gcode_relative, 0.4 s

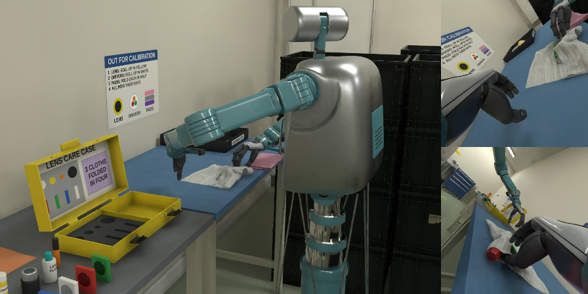R 393 -108 851, 21 59 -78, 26 74 62, 29, tips 15 26 124, 21 69 125, 4 71 125. L 511 174 887, 15 -21 -97, -57 78 -26, 40, tips 14 -20 124, 21 -74 125, 4 -75 125. Base. Camera -439 1684 1462, 44 -86 -26, -89 -46 1

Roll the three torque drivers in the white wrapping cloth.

T1 G91 G1 X2.7 Y-0.4 Z0.4 A1.3 B-0.2 C1.8 S21.6
T1 M100 (thumb) 0.1 3.9 -1.1
T1 M100 (index) -0.1 -4.1 -1.0
T1 M100 (middle) 0.0 -3.2 -1.0
T2 G91 G1 X0.0 Y0.0 Z0.0 A0.0 B0.0 C0.0 S39.9
